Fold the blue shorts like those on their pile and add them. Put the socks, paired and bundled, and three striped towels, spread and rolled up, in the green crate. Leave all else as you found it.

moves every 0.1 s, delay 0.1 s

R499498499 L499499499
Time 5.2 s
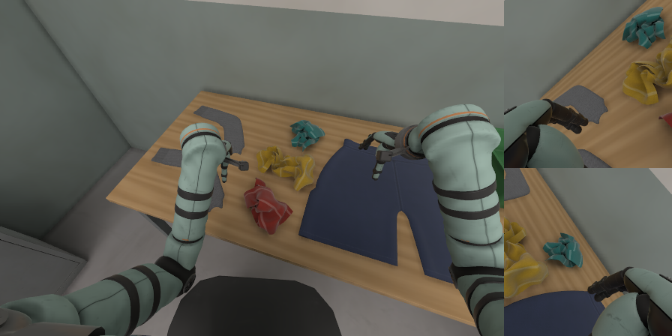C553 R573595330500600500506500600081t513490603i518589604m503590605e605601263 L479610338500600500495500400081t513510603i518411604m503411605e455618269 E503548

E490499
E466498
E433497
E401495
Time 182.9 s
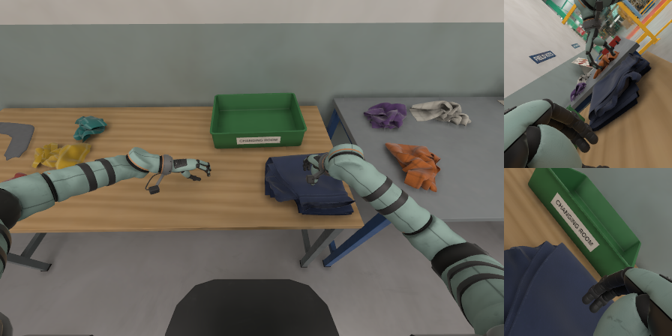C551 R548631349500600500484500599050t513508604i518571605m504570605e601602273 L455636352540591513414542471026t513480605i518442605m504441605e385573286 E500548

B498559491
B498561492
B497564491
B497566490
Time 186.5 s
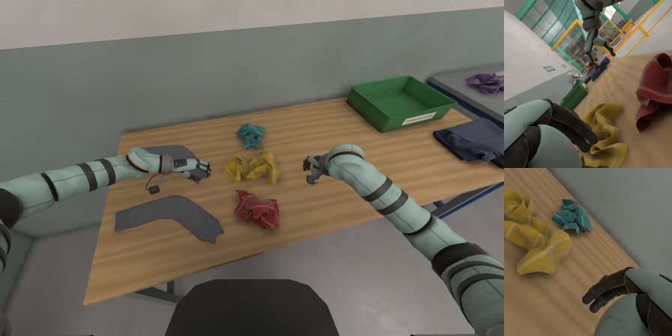C551 R548631349501600500484500599050t513508604i518571605m504570605e602602273 L455636352540591513414542471026t513480605i518442605m504441605e386573286 E500548

B498531496
B499527496
B499524496
B499520497
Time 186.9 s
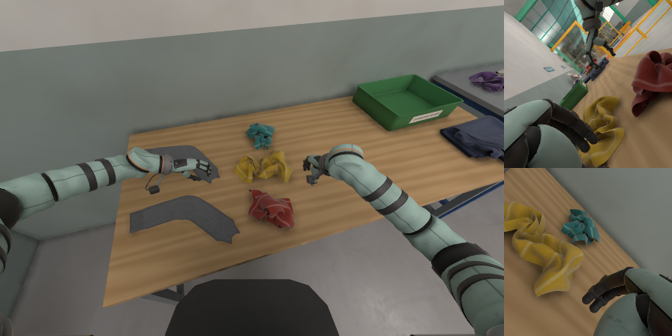C551 R548631349501600500484500599050t513508604i518571605m504570605e602602273 L455636352540591513414542471026t513480605i518442605m504441605e386573286 E500548

B499516498
B500513499
B500509499
B500505499
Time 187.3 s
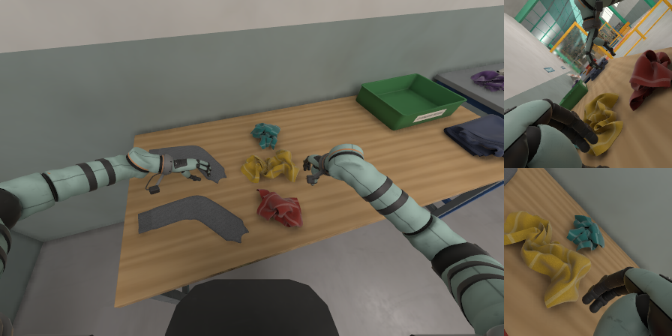C551 R548631349501600500484500599050t513508604i518571605m504570605e602602273 L455636352540591513414542471026t513480605i518442605m504441605e386573286 E500548

hold
hold
R494498500500498500500t500503500i500498500m500499500 L496496501499496501500t500501500i500498500m500499500
R486496501500496500500t500506500i500494500m500495500 L489495503498492501500t500504500i500496500m500496500
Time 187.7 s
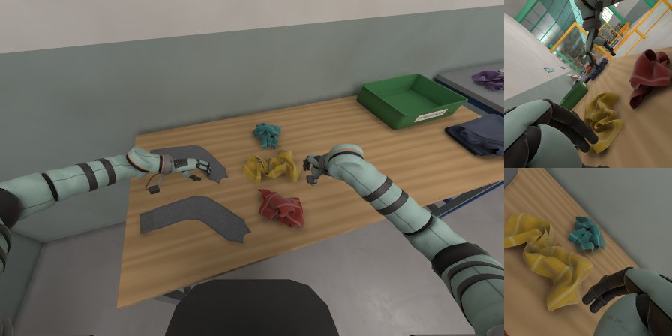C551 R548631349501600500484500599050t513508604i518571605m504570605e602602272 L455636352540591513414542471026t513480605i518442605m504441605e386573286 E500548

R478495501500495500500t500506500 L482494505497488502500
R472495502500494500500t500505500i500495500m500496500 L477493507496485503500
R471494502500493500500t500500501i500500501m500501500 L476492507495484503500
R471494502500493501500t500508499i500495500m500498500 L477492507495483503500
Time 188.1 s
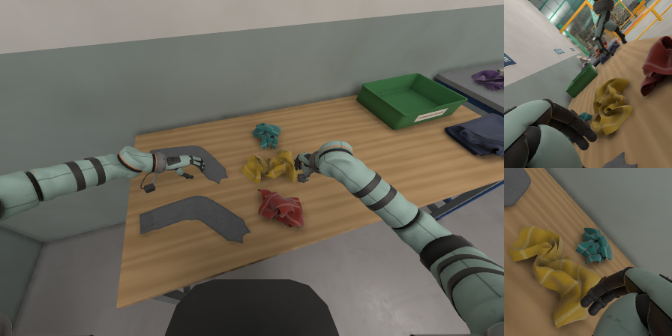C551 R539630350501600500477500597039t513514604i518565605m504566605e596602277 L448634355534593515419538454033t513483605i518438605m504437605e382568284 E500548

R471494502500493501500t500501500i500499500 L477491508495483503500
R472494502500493500500t500509498i500494499m500497500 L477491508495484503500
R472494503501493500500t500498500i500500501 L477492508496484503500
R471495503501493501500 L477492507496484503500
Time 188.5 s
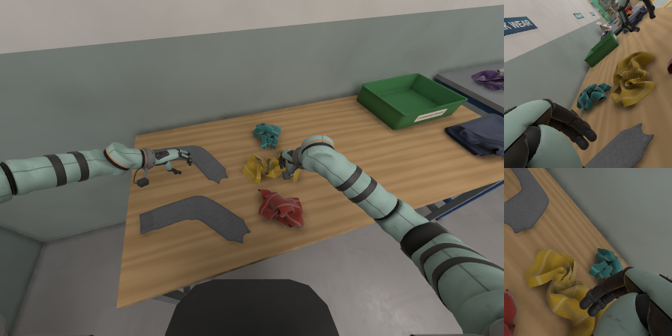C551 R526628352501600499467501594033t513518604i518562605m504564605e589602284 L437631359527595516433530433034t513484605i518438605m504437605e379559283 E500548

R471494502500493501500 L478492508495484503500
R472494502500493500500i500501499 L478492508495484504500
R472494502500493500500i500500499 L477491508495484504500
R472494502500493501500 L477491508495483504500
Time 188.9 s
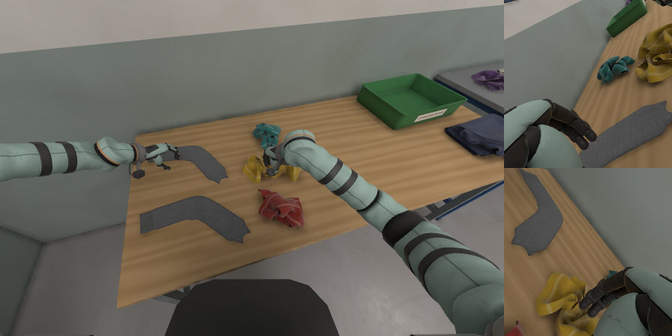C551 R513626353501600500457501590034t513516604i518562606m504563605e581601289 L427629363519597514450522416034t513484605i518438605m504437605e380547285 E500548

R472494502501493501500 L478491508495483504500
R472493502501493501500 L478491508495484504500
R472493502500493500500 L477492508495484504500
R472494502500494500500 L477492508496484504500
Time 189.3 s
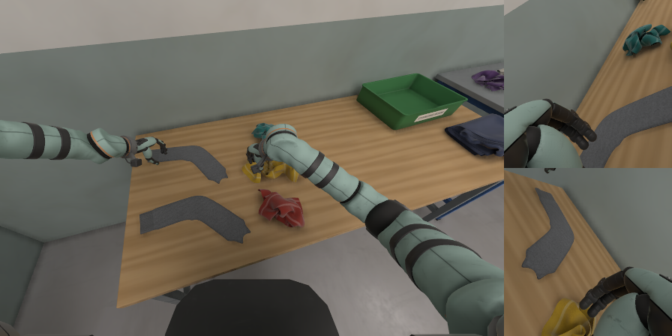C551 R500624355500600500447500585035t513516604i518562605m504563605e572598294 L416626366511599511473513405034t513484605i518438605m504437605e386535290 E500548

R474495502500494501500 L479492508496484504500
R475495502501494501500 L480492508496485503500e521487514
R478494501501494501500 L483492507496487503500e514493509
R481495501500495500500 L486493505496489503500e508498506
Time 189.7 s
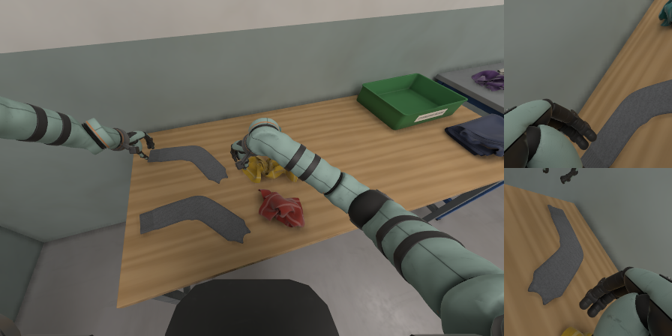C551 R488623356500600500439500579035t513516604i518562605m504563605e563595298 L405623370505600507496507400034t513484605i518438605m504437605e394527295 E500548

R482495501500496500500 L487494505497490503500e505501504
R484495500501496501500e490488508 L488495504497491502500e505502504
R487496500501496501500e494486509 L490496503497492502500e506501505
R492496500e494489506 L494496502498494501500
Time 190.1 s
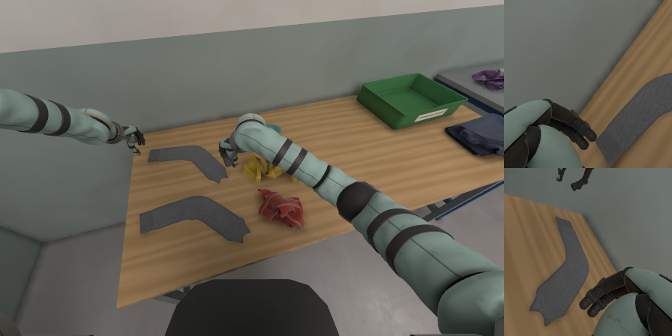C551 R479621357500600500434500575035t513516604i518562605m504563605e557591301 L398621373501600502512502401034t513484605i518438605m504437605e396526296 E500548

R497498499500499500500
hold
hold
hold
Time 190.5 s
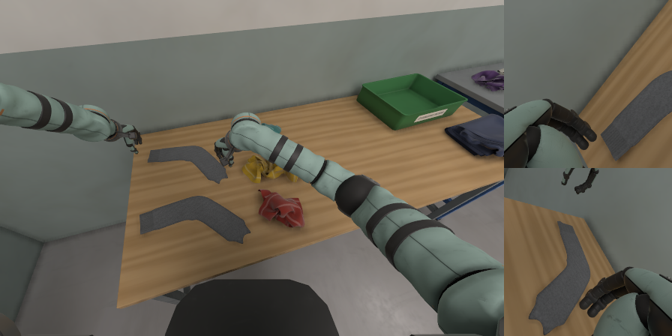C551 R477621357500600500432500573035t513516604i518562605m504563605e555588303 L396621374500600500517500401034t513484605i518438605m504437605e398526297 E500548

hold
L502498497
hold
hold
L502498498
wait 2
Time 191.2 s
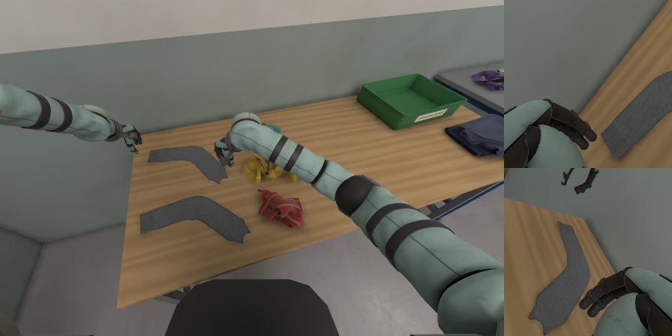C551 R477621357500600500432500573035t513516604i518562605m504563605e555588303 L396621374500600500517500401034t513484605i518438605m504437605e397526297 E500548

R501501499 L502501498e495507498
R501507499e498510501 L502508498e486519494
R501515499e498520501 L501516497e481530492
R501522499499500500500e499526502 L501522498e480537493
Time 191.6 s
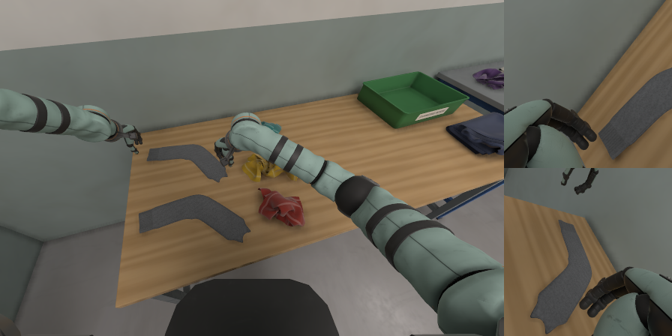C551 R477621357500600500432500573035t513516604i518562605m504563605e555588302 L396621373500600500517500401034t513484605i518438605m504437605e394527295 E500548

R501527500e499529502 L501526499500500500500e482542494
R501524500e499528502 L501524499e485539495
R501519499e500525503 L501519499e488533496
R501517498e501524504 L501517498e489531497
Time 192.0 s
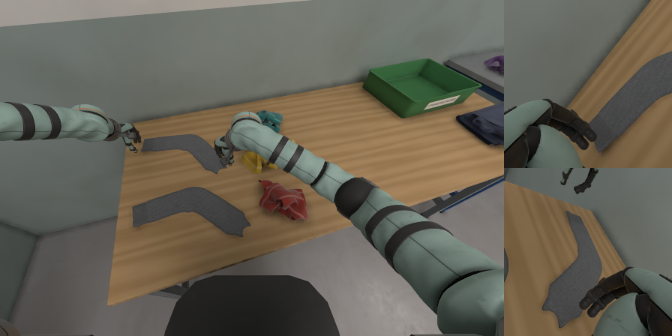C553 R477623352500600499432501573035t513516604i518562605m504563605e555590298 L397623368500600499517499401034t513484605i518438605m504437605e386533287 E500548

R501516498e500524505 L501516498e490531497
R501516499e500525505 L501516498e490532496
R501516499e500525505 L501516499e489534495
R501512499e500524506 L501511499e489532494
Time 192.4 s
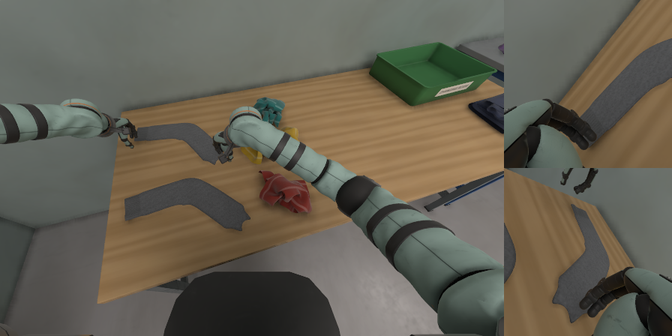C555 R477621348500600499432501573035t513516604i518562605m504563605e556592296 L396621364500600500517500401034t513484605i518438605m504437605e381537281 E500548

R501503499501500500500e500514505 Le491524494
L501497498
L502496498501500500500
L502499498
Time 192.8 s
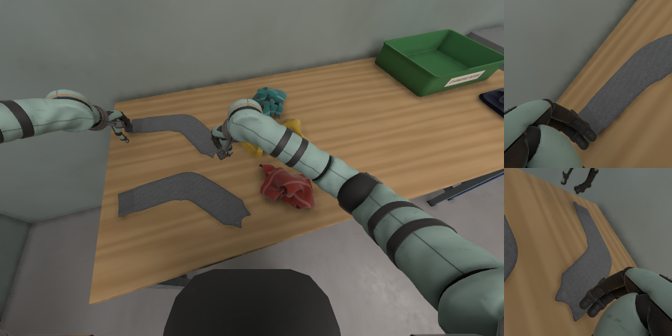C557 R477617345500600500432500573035t513516604i518562605m504563605e556592294 L396617360500600500517500401034t513484605i518438605m504437605e377540274 E500548

hold
hold
R498499502 L499500504
R495499505e495492505 L496499511
